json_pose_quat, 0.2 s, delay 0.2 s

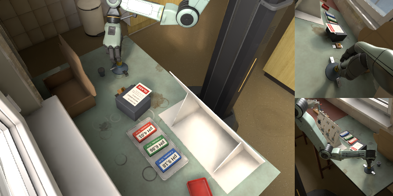R 506 -213 89, 0 0 -100, 61 79 0, 27, tips 20 33 148, 31 78 150, 8 78 149, -14 52 68. Camera 783 594 855, -29 -52 -80, -87 49 0
{"arm": {"position": [0.506, -0.213, 0.089], "rotation": [0.002, -0.325, -0.946, -0.001], "gripper": 0.027, "thumb": [0.020, 0.033, 0.148], "index": [0.031, 0.078, 0.150], "middle": [0.008, 0.078, 0.149], "ring": [-0.014, 0.052, 0.068]}}

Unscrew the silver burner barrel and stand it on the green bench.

{"arm": {"position": [0.505, -0.212, 0.088], "rotation": [0.003, -0.620, -0.785, -0.003], "gripper": 0.037, "thumb": [0.020, 0.028, 0.148], "index": [0.031, 0.084, 0.150], "middle": [0.008, 0.084, 0.149], "ring": [-0.014, 0.050, 0.075]}}
